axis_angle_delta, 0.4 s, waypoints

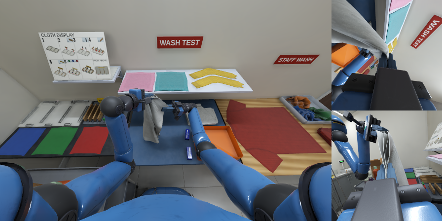R 553 16 1180, -30 89 35, 95 32 0, 9. L 533 81 1296, 74 -48 -47, 52 -3 85, 7. Base. Head 0 50. Camera 108 0 1688, 64 0 -77, 0 -100 0

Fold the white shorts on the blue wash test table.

right position: -0.2 0.0 1.0; rotation: -0.89 -0.16 -0.44 5.4; gripper: 0.5
left position: -0.2 0.8 -0.2; rotation: -0.74 0.63 -0.22 7.3; gripper: 0.6
base: 0.0 0.0 0.0
head: 0.5 0.2
